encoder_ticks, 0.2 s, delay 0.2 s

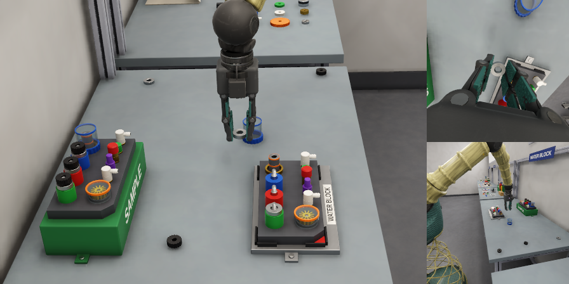R joints 132 22 25 98 -45 -50 -29, 785 -200 971, 0 0 -100, -90 44 0, 27. Torso joints 639. Camera 1275 919 1684, -31 -80 -52, -92 39 -5
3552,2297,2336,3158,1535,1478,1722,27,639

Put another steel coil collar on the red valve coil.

3529,2195,2391,3120,1584,1475,1787,24,640
